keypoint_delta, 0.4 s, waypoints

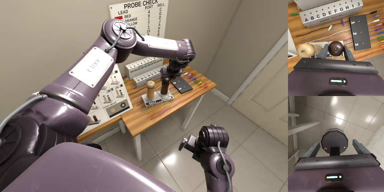R 220 591 155, 0 100 0, 84 0 -55, 110. L 140 514 585, -9 89 45, 98 0 19, 50. Base. Head 33 49. Camera 681, 0 76 65, 100 0 0

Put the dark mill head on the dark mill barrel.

R499500500500499500500499500 L500513501510500501489500496 B500500500 E498501
